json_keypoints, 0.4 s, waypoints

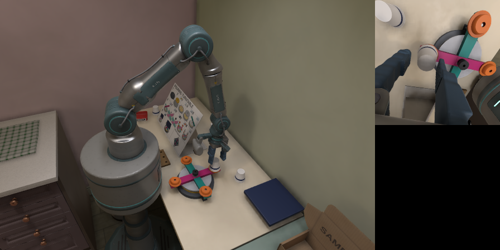R 432 9 131, -10 -3 -99, -96 -25 11, 57. Base. Camera 173 -822 1022, 13 78 -61, 99 -16 0
{"arm": {"points": [444.8, 12.4, 250.8, 469.7, 18.7, 127.4, 395.3, -0.5, 135.5]}, "base": [0.0, 0.0, 0.000]}

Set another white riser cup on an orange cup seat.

{"arm": {"points": [435.3, 21.2, 321.0, 460.0, 28.9, 197.6, 385.1, 11.9, 205.8]}}
